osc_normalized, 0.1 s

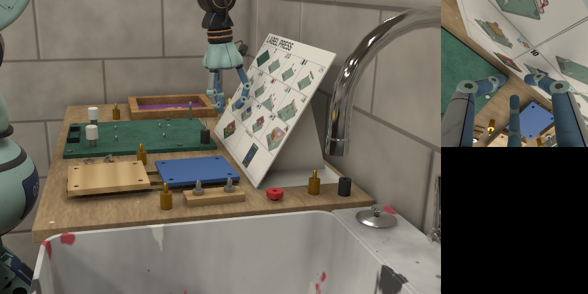R 516 72 111, 11 0 -99, 20 -98 2, 38, tips 0 -27 147, 23 14 147, -24 14 147. Base. Camera 238 -1118 391, 21 93 -30, 98 -21 1

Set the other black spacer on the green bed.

[0.000, 0.000, 0.000, 0.000, 0.000, 0.000, 0.46, 0.000, 0.000, 0.000, 0.000, 0.000, 0.000, 0.000, 0.000, 0.000, -0.008, -0.006, -0.003]
